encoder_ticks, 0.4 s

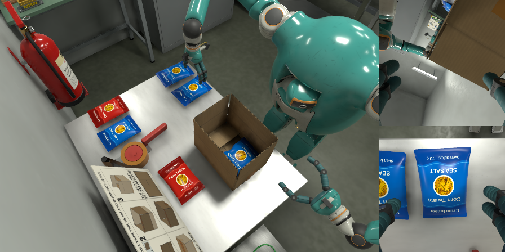R joints 74 112 -69 132 98 -70 -55, 321 -391 127, 1 0 -100, -6 100 0, 105, tips 0 -62 146, 12 60 147, -12 61 147. L joints 51 96 -75 113 16 65 -22, 331 217 179, 2 -100 2, 90 1 -44, 106, tips 0 62 145, 12 -61 147, -12 -61 147. Torso joints 454. Base. Camera 761 280 987, -26 -45 -86, -82 57 -4
2891,3325,1260,3548,3163,1254,1426,105,0,-62,146,12,60,147,-12,61,147,2632,3146,1190,3333,2230,2783,1803,106,0,62,145,12,-61,147,-12,-61,147,454,0,0,2048

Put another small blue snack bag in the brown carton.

2832,3243,1227,3507,3071,1309,1464,125,0,-72,146,12,71,147,-12,71,147,2631,3146,1190,3333,2230,2783,1802,107,0,62,145,12,-62,147,-12,-61,147,454,0,0,2048
